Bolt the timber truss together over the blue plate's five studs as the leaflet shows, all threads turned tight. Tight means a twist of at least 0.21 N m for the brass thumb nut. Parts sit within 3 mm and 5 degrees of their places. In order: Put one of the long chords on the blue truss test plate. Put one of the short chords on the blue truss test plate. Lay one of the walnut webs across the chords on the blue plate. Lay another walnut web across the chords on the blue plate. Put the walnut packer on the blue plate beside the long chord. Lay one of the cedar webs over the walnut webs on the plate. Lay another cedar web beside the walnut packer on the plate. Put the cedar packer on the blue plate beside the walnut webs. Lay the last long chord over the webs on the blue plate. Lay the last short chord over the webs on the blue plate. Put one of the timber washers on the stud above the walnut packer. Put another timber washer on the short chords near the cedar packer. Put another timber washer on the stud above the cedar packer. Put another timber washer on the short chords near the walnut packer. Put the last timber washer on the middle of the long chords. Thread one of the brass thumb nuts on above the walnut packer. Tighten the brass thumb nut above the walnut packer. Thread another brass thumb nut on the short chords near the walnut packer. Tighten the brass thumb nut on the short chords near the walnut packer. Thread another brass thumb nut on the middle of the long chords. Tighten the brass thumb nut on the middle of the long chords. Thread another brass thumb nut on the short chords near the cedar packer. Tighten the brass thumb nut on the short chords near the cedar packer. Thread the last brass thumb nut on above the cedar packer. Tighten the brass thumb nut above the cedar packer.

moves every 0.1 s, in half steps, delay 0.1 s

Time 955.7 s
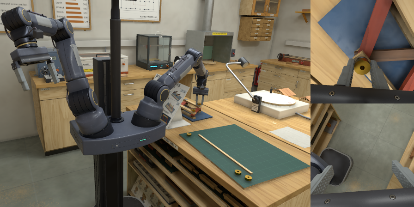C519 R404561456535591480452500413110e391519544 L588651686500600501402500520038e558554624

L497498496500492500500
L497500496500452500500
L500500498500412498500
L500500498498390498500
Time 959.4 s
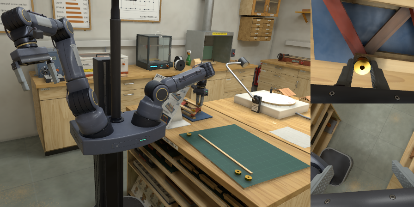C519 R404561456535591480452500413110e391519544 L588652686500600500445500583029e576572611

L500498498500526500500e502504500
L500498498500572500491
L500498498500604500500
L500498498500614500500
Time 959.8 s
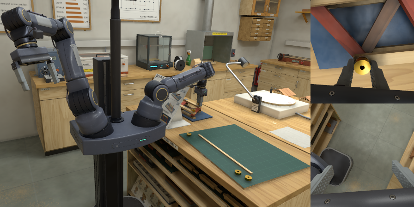C519 R404561456535591480452500413110e391519544 L588652686500600500486500599029e576571612

L498498498500618500500
L498498498500614500500e493488505
L498498498500614500500
L500498500502616500500
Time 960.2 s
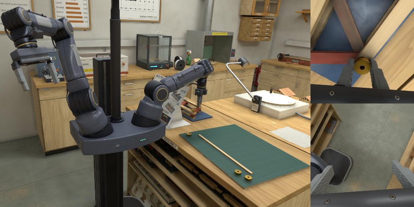C519 R404561456535591480452500413110e391519544 L588652686500600500567500575029e574568613

L500498500502616500500
L500498500500614500500
L500498500500616500500
L500498500502614498500e491488506
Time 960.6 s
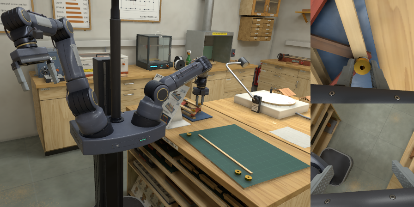C519 R404561456535591480452500413110e391519544 L588652686500600500600500497029e571564615

L500498500500614498500
L500498500500616500500
L500498500502614500500
L500498500502616500500
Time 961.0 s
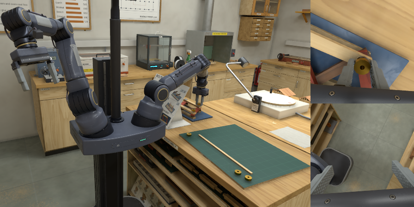C519 R404561456535591480452500413110e391519544 L588652686500600500564500423029e568561617

L500498500502616500500
L502498500502616500500
L502498500502616500500
L502498500502614500500
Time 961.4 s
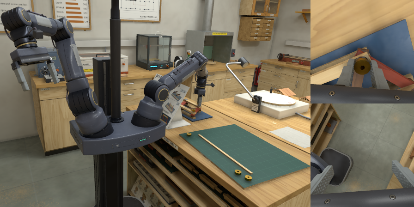C519 R404561456535591480452500413110e391519544 L588652686500600500482500402029e565559620

L502498498502616500500e487490509
L502498498502616500500
L502498498500614498500
L502498498500614498500
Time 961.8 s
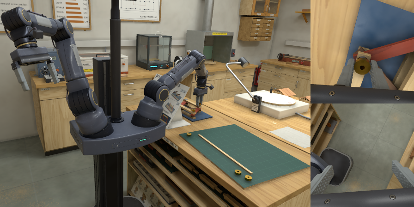C519 R404561456535591480452500413110e391519544 L588652686500600500414500449029e561557622

L500498498502616498500
L500498498502614500500
L500498498500592500500
L500498498500542498500
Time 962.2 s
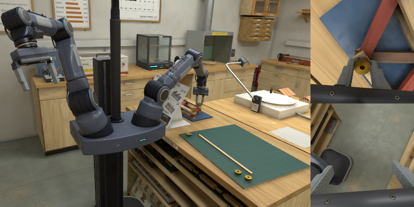C519 R404561456535591480452500413110e391519544 L588652686500600500403500526029e558555625

hold
hold
L500498498500500500510
L500498498500500500509
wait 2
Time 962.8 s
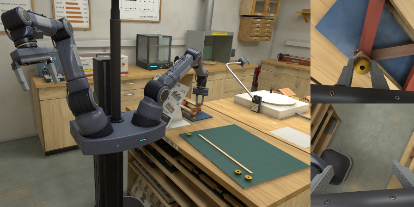C519 R404561456535591480452500413110e391519544 L588652686500600501405500531029e558555625

hold
hold
L498498498500492500500
L498498498500454500500e513504491
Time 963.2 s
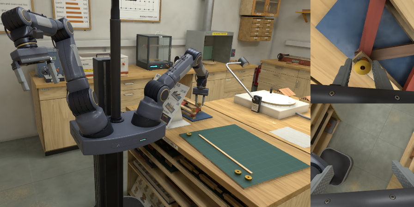C519 R404561456535591480452500413110e391519544 L588652686500600500405500530038e558555625

L500498498500412500500
L502500498500392500500
L500498498500388498500
L498498498500384498500
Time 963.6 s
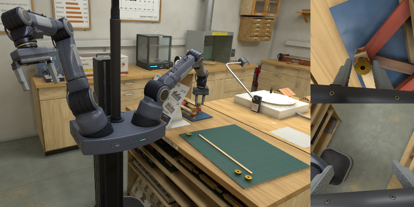C519 R404561456535591480452500413110e391519544 L588652686500600501406500466038e561556622

L498498498500388500500
L498500498498386500500
L500498498498390500500
L498498500500386500500e520516486
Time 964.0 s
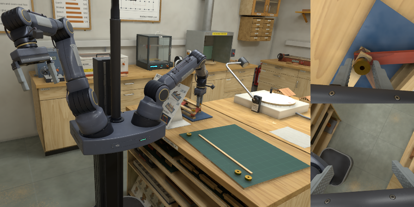C519 R404561456535591480452500413110e391519544 L588652686500600500463500407038e564558620

L500498498500388500500
L500498498500388500500
L500498498500388500500
L500500498498388500500
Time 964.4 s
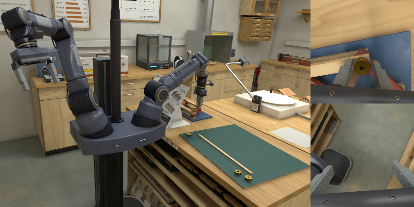C519 R404561456535591480452500413110e391519544 L588652686500600501545501411038e568561617

L498498498500388498500
L498498498500386500500
L498498498500388500500e516518491
L500500500500390498500
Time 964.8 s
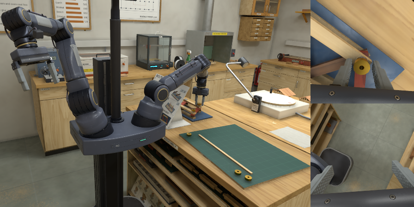C519 R404561456535591480452500413110e391519544 L588652686500600500597500475038e571564615

L500498498500386498500
L498498498498388500500
L500498498498388500500
L498498500500386500500e513518491
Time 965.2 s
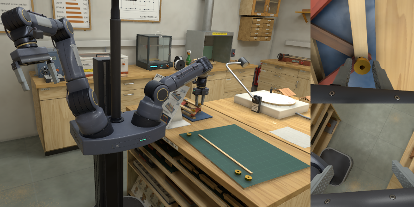C519 R404561456535591480452500413110e391519544 L588652686500600500583500556038e573567614

L498498498500388500500
L500500498500388500500
L500500498500388500500
L498498500500386500500
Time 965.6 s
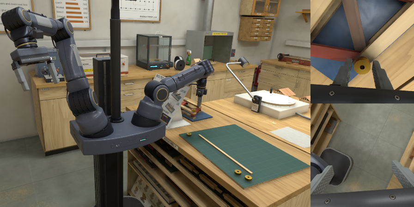C519 R404561456535591480452500413110e391519544 L588652686500600500514500599038e575571612

L498498500500396500500e509516492
L500498498500434498500
L500498498500476500500
hold
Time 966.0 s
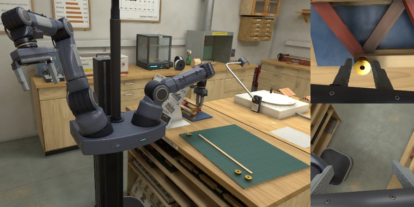C519 R404561456535591480452500413110e391519544 L588652686500600500454500589038e577573611

L498498498
L498498498502502500485
hold
hold
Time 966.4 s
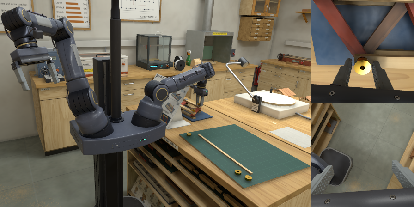C519 R404561456535591480452500413110e391519544 L588652686500600501454499589038e577572611

hold
L500498498500508500500
L500498498500546500500
L500500498500588500492
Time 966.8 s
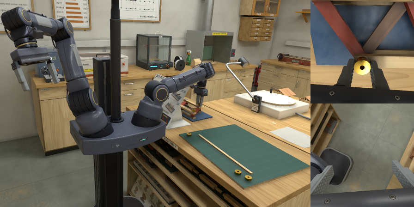C519 R404561456535591480452500413110e391519544 L588652686500600501460499592029e576572611

L500500498500610500500e493490505
L500500498500612500500
L500500498500612500500
L500500498500612500500
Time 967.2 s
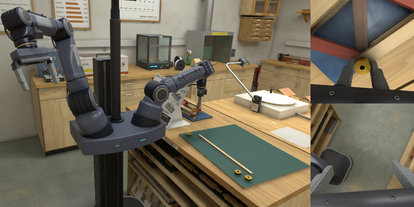C519 R404561456535591480452500413110e391519544 L588652686500600501537499593029e574569613

L500500500500616500500
L500500500500614500500e491488506
L500500500500612500500
L500500500502614500500
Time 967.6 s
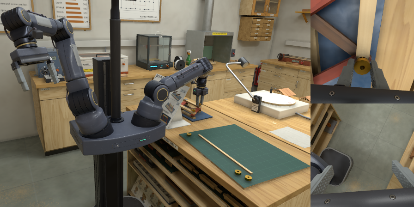C519 R404561456535591480452500413110e391519544 L588652686500600500595500532029e572566614

L500500500502612500500
L500500500500614500500
L500500500500614500500e489490508
L500498500502614500500
